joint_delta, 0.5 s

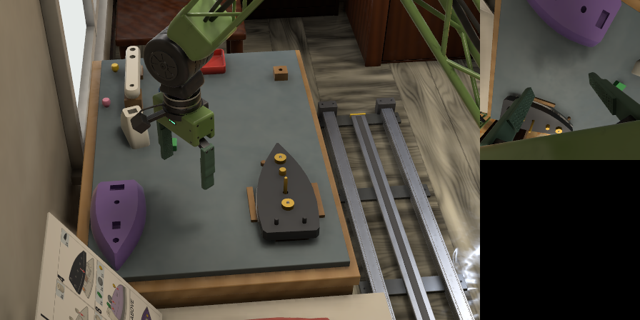R joints -15 35 107 0 38 -72, 784 189 111, -1 0 -100, 100 -6 -1, 104. Torso joints 586. Base. Camera -36 906 1054, 53 -55 -65, -72 -69 0

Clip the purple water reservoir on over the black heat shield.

R478522460499515188500 B500500500
